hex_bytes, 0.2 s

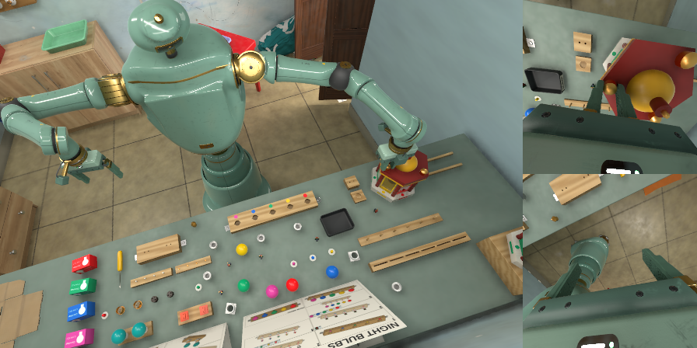R -633 733 455, 0 100 1, -99 0 -11, 110. L 360 865 510, 1 100 0, 98 -1 20, 23. Base. Camera 1042, -10 86 50, 99 11 0

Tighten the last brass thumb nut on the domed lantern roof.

8008008008008008000008008008008018007F3A7A800800800
